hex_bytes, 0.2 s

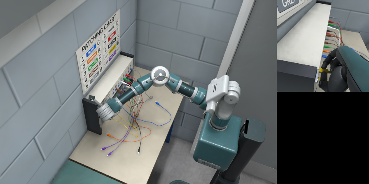R -156 1133 946, -39 87 29, 54 -4 84, 0, tips 14 38 105, 19 57 110, 6 45 62, -10 43 55, -23 42 51. Base. Camera 1345, 3 72 69, 100 -4 0

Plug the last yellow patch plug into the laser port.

7CF80A7E7800800800FFF800800800800800800800800800800800800800800800800800800
